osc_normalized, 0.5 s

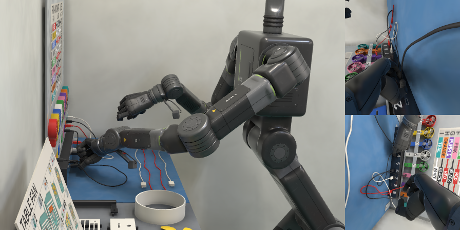R 453 -232 141, 49 -58 -64, 77 64 1, 11, tips 17 28 106, 17 66 108, 6 44 74, -9 40 66, -21 39 60. L 611 -33 21, 76 -4 -65, 6 100 0, 0, tips 19 -39 105, 19 -57 107, 7 -43 75, -10 -40 66, -21 -39 60. Base. Camera 546 1599 601, -15 -96 -23, -99 14 6

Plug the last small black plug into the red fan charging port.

[0.000, 0.000, 0.000, 0.000, 0.000, 0.000, 0.76, 0.000, 0.000, 0.000, 0.000, 0.000, 0.000, 0.000, 0.000, 0.000, 0.000, 0.000, 0.000, 0.000, 0.000, 0.000, 0.013, -0.007, -0.007, 0.000, 0.000, 0.000, 1.00, 0.008, -0.057, -0.032, 0.012, 0.062, -0.029, 0.000, -0.001, -0.034, 0.000, 0.000, -0.035, 0.004, -0.006, -0.027, 0.000, 0.000, 0.000]
